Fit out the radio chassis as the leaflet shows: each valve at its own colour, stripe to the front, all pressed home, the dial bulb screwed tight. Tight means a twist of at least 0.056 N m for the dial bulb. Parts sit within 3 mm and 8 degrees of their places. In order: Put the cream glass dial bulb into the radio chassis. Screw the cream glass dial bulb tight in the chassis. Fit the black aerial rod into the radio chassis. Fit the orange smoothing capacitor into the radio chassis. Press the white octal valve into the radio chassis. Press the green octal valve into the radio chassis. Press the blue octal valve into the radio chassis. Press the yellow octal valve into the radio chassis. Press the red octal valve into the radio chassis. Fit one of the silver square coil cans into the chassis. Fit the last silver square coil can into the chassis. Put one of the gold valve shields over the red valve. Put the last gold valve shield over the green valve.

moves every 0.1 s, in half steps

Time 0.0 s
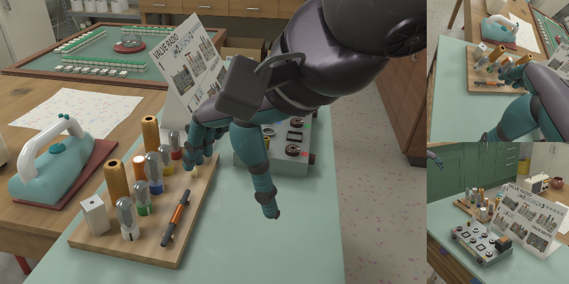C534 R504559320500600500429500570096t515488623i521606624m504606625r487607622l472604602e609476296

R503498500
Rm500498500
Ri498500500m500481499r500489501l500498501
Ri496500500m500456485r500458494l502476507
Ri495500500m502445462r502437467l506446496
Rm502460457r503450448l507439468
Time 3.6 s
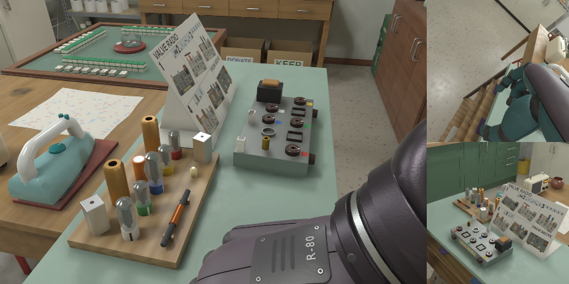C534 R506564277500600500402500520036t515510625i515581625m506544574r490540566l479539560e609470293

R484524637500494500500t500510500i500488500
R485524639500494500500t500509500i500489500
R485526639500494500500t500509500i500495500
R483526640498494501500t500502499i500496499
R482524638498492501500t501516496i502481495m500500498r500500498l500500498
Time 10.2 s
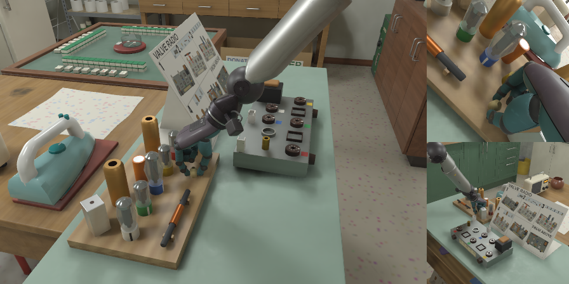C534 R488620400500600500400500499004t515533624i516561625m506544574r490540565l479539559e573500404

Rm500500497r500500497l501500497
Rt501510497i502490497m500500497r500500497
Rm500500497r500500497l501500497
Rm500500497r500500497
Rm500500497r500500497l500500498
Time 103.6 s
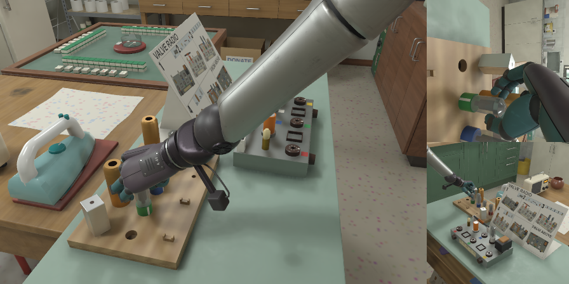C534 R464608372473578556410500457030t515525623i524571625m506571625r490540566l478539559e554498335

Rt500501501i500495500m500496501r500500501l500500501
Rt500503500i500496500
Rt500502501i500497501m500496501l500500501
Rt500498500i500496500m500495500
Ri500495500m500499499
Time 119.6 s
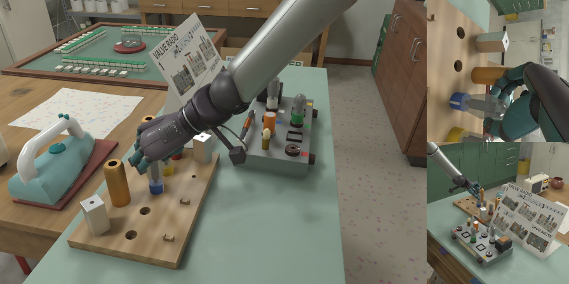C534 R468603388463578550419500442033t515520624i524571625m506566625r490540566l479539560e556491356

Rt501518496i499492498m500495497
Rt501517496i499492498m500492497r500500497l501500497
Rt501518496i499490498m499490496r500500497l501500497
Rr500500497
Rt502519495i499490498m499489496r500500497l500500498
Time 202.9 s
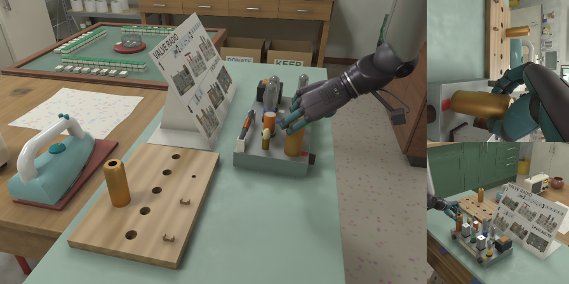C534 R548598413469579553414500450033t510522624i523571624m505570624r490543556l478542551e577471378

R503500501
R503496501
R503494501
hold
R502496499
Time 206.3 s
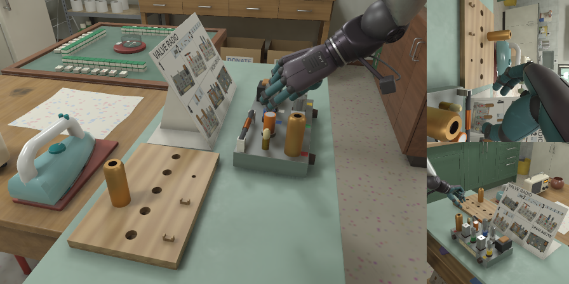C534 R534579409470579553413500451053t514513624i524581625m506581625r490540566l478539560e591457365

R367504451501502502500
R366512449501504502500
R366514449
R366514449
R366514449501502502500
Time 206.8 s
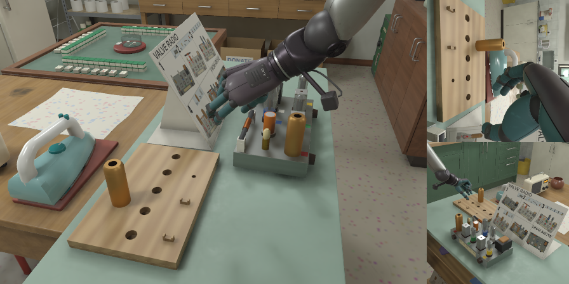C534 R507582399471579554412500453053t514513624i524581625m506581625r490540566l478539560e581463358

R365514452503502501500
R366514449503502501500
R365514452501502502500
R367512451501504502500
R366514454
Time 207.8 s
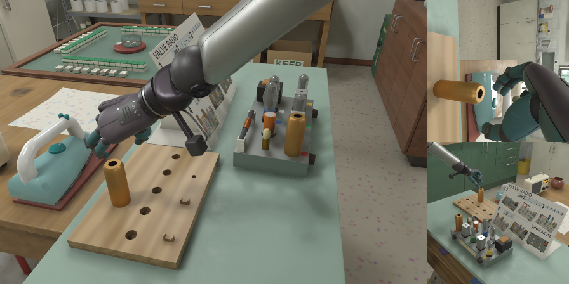C534 R454589380472578557410500456053t514513624i524581625m506581625r490540566l478539560e558487348

R459524488
R483516497
hold
hold
hold
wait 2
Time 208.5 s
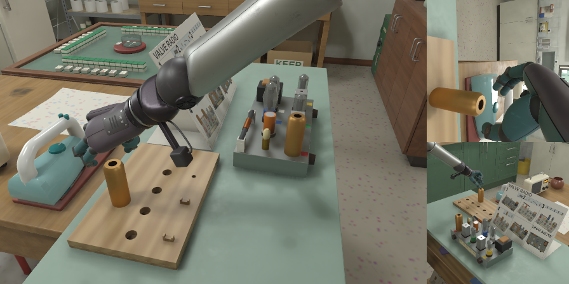C534 R450591379472577557410500456053t514513624i524581625m506581625r490540566l478539560e555493347

hold
hold
R503498503
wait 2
R502514504
R502532504
R502548504
R502552504t501501500
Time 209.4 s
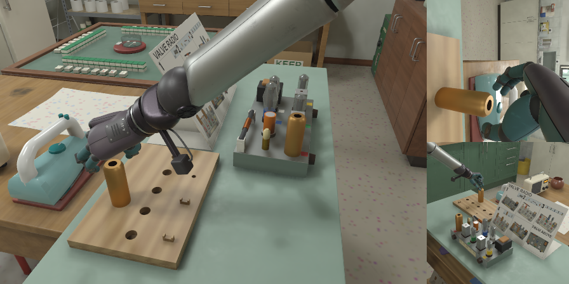C534 R450597380472577557410500457053t514513624i524581625m506581625r490540566l478539560e553496346

R501548502t501507500i500497501m500497500r500500499l500500499
R503538501t500501500i500499500m501500500r500500501l500499500
R503524503t500508499i500496500m500496499r500500499l501500499
Rt500499500i500499500m500499500r500500501l501500500
R503504501i500501500
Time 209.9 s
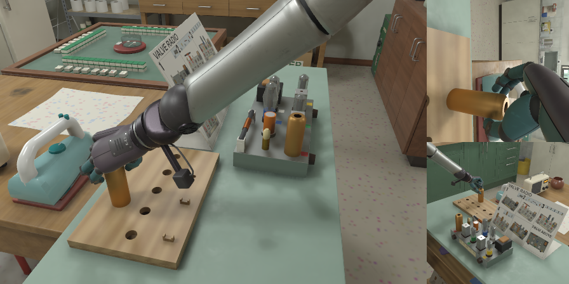C534 R450603380472577557410500456045t515518624i524577625m506578625r490540566l479539559e551502345

Rt500503500i500495500m500496500
Rt500504500i500495500m500495500
Rm500495500
Rt500503500i500495500m500496500
Rt500498500i499500500m500495500
Rt500503500i500498500m500498500r500500499
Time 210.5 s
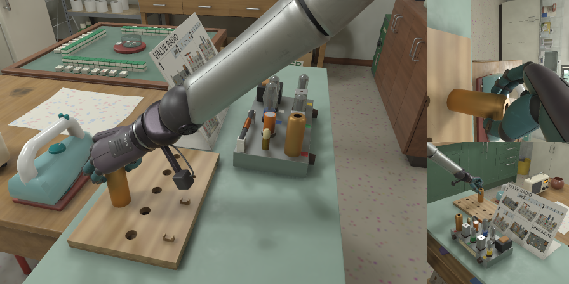C534 R450603380472577557410500456039t515518624i523573625m506571625r490540566l479539559e551502345

Rt501516497i499493499m500494498r500500497l500500498
Rt502527493i499488497m500490496
Rt502521495i499491498m500492497r500500497l501500497
Rt502521495i499489497m500490497r500500497
Rr500500497l501500498
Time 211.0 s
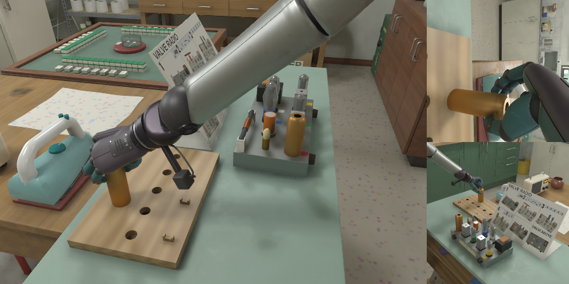C534 R450603380472577557410500456035t515522624i524572625m506571625r490540562l479539556e551502345

Rr500500497l500500498
Ri499489498r500500497l500500498
hold
Rr500501497l500501498
R503488503500502500500
R506468504
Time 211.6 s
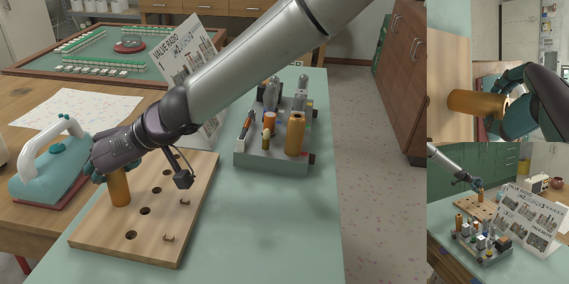C534 R450603380472577557410500457035t515522624i524572625m506571625r490541558l479540553e551502345

R525454515500506500500r499501499l500501499
R555448534500508500500
R589452554500510500500
R608458567500510500500r500501499l500501499
R619462571500510500500t502522494i498488497
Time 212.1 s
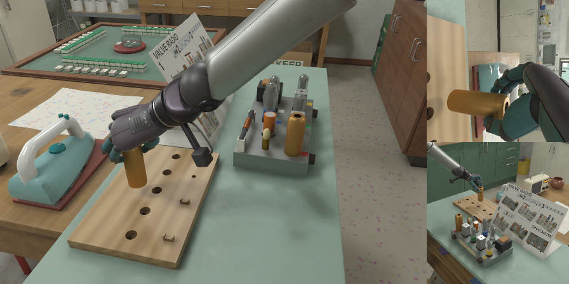C534 R461594387475577559408500461035t515522624i524572625m506571625r490542557l478542551e557490344

R620464574500510500500t502525493i498486497m499488496r500502499
R622464574500510500500t503528492i498485496m499486495
R622466574500510500500t503529491i498484496
R622466574500512500500e544444519
R623466575500512500500e544448524
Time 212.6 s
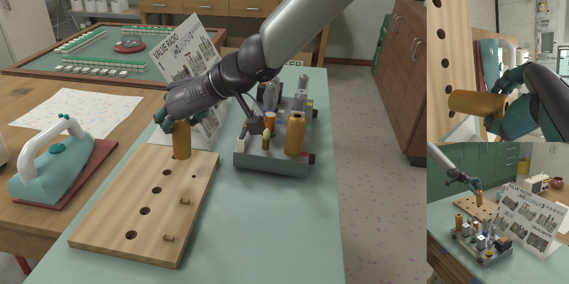C534 R486587402479577560405499467034t515522624i523571625m506571625r490543556l478542551e565477347

R622466574499512498500e546448527
R623466575499512498500e549450535
R622466574499512498500
R622466574500510500500
R622466574500510500500
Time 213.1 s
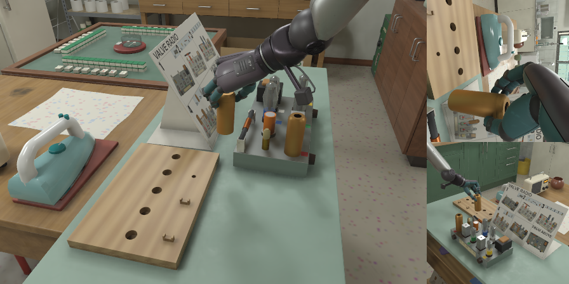C534 R510580416484577561403499475034t515522624i523571625m506571625r490543556l478542551e575467354

R622466574500510500500
R622466574500512500500
R622466574500512500500
R622466574499512498500
R621466572499510498500
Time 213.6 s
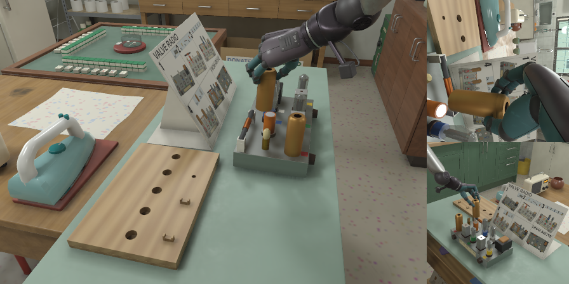C534 R532574430488577563402499482034t515522624i523571625m506571625r490543556l478542551e588459362

R619468571500510500500
R618470569500510500500
R599482558500508500500
R570498542500508500500
R541510523500506500500
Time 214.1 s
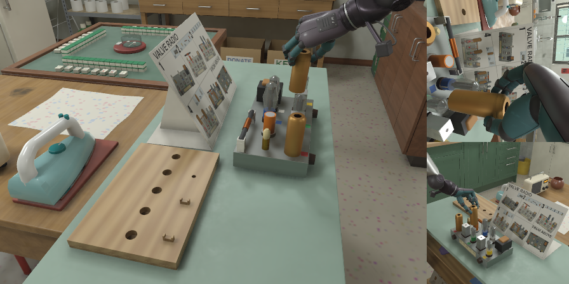C534 R554569443492577563401499488034t515522624i523571625m506571625r490543556l478542551e597455369

hold
Rt502529491
hold
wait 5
R501500497
hold
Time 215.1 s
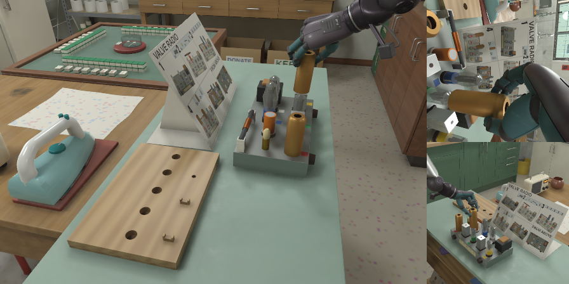C534 R558570445493577563400499490034t515522624i523571625m506571625r490543556l478542551e596456370

hold
hold
hold
R501514502495500498500
R501532502492500497500
R502558504
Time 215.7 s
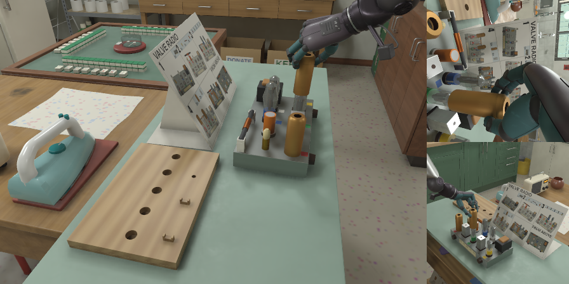C534 R557572445494578562400500490034t515522624i523571625m506571625r490543556l478542551e595457371

R501576502
R500580500
R502576499
R504564498t501529491
R504552498
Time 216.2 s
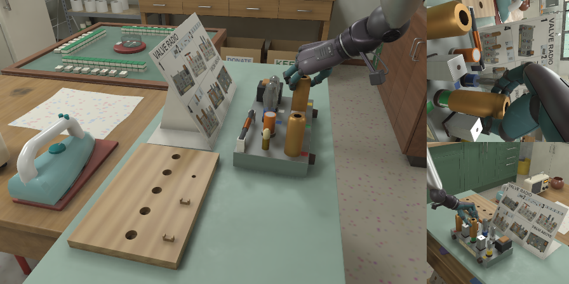C534 R557587445494579560400500490034t515522624i523571625m506571625r490543556l478542551e583467379

R504534498
R502518499t501526492i499486496m500488496
Rt501520495i499489497m501491497
hold
hold
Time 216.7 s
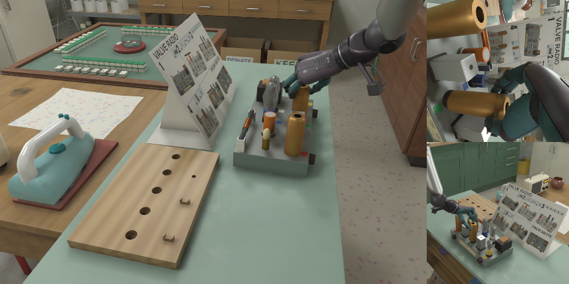C534 R557592445494579561400501490034t514522624i524571625m507571625r490543556l478542551e580470381

R503500501499500503500t502521495i499489498
R501502502498500505500e494508505
R501506502
R502510499
R502512499
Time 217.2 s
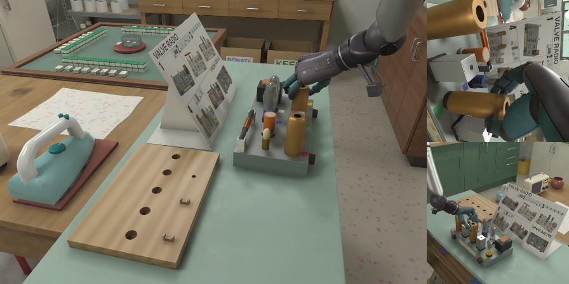C534 R557593446493580560400498490034t514522624i524571625m507571625r490543556l478542551e579472382

R502512499
R502508499
Rt503521495
hold
hold
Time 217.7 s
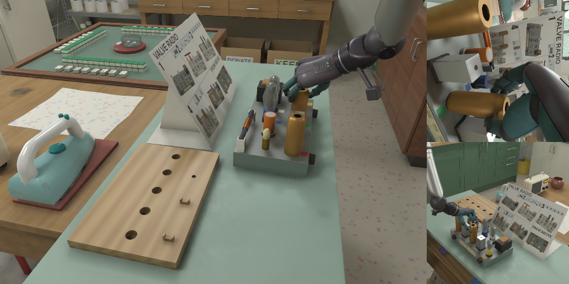C534 R557595446493580560400498490035t514521624i524571625m507571625r490543556l478542551e578473383

R502500499
R502504499
R502508499
R502512499
R502514499t504521494m499490497
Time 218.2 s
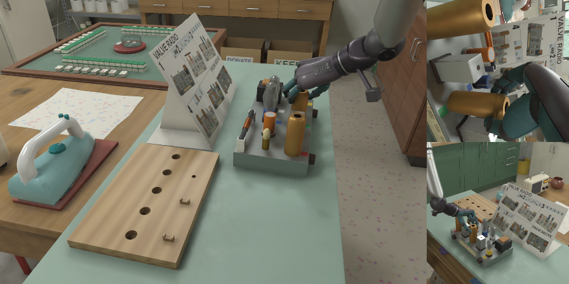C534 R557596446493580560401498490035t515522624i524571625m507571625r490543556l478542551e577474383

R502514499
R502518499t504524494i498487497m499489497
R502520499t505527492i498486496m500488496
R504524498t506530491i498485496m500486496
Rt508530491
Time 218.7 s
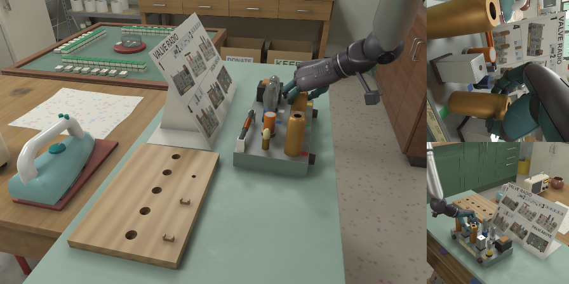C534 R557597446492579560401498490034t512522624i523570625m506571625r490543556l478542551e576476384

R504520498t505530492i499486497
Rt505530491m500487495
hold
hold
hold
R502506499
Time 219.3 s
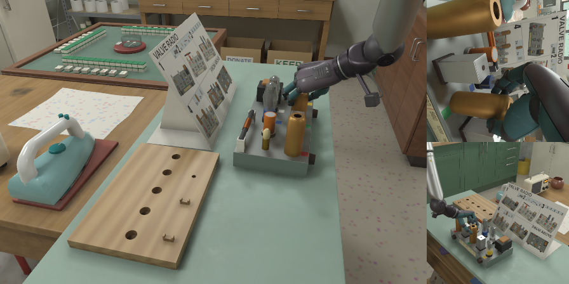C534 R557598446492579561400497490033t510522624i523570625m506570624r490543556l478542551e576477384

R502500499
R502496499
R502494499
R502494499
hold
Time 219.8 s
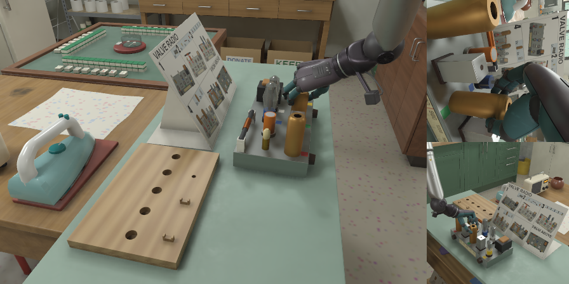C534 R557597446493580560400498490034t512522624i524570625m506570624r490543556l478542551e577475384

Rt503522494i499490497m499490497
Rt503521495i499490498m499491498
Rt503524494i499489497m500489497
Rt503527493i498487497m500488496
R502498499t503530491i498485496m500486495
R502500499
Rt501515497i499493499m500493498
Rt500499500i500500501m499500500
Rt500498500i500502500m500502500
Rt500496500i500504500m500504500
Rt501491500i500510499m500510500r500499502l500499501
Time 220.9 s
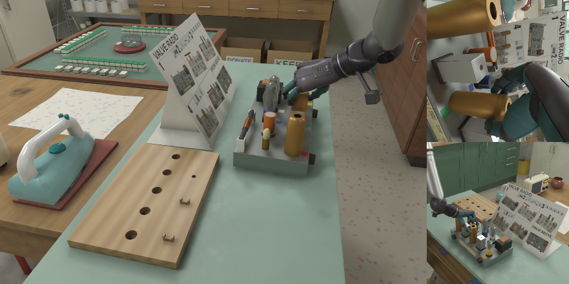C534 R557597446493580560401498490039t512519624i524573626m507573625r490543556l478542551e577475384

Rt502492500r500496504l501498505
Rt502496500i500505500m500505500r500499505l500499503
Rr500499503l501499505
Rt501501500r500501504l500499504
hold
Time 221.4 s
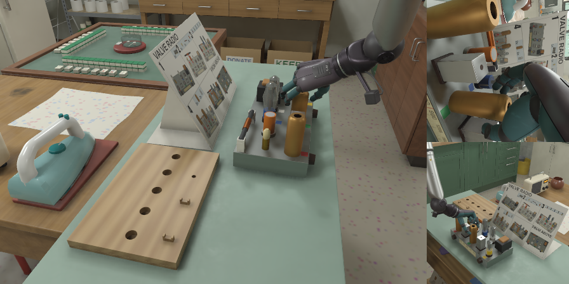C534 R557597446493580560400498490054t514512624i524581626m507581625r490541562l478540557e577475384

Rr500501503l501499503
Rr500500502l501500501
Rl501500501
Rr500499501
R502496499r500499501
R502482499
R504462498t500496500i500504500m500504500
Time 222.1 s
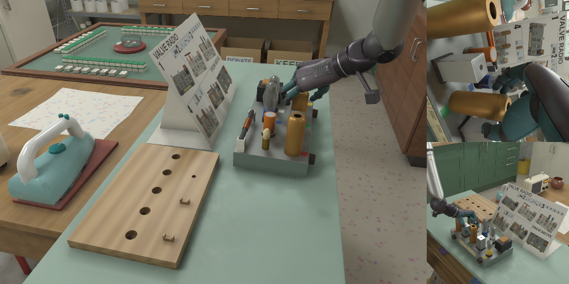C534 R557596446493580560400498490053t515513624i524581626m507581625r490540566l479539560e577475384

R505438496
R510424489t500496500
R528418465
R547418441
R562424420
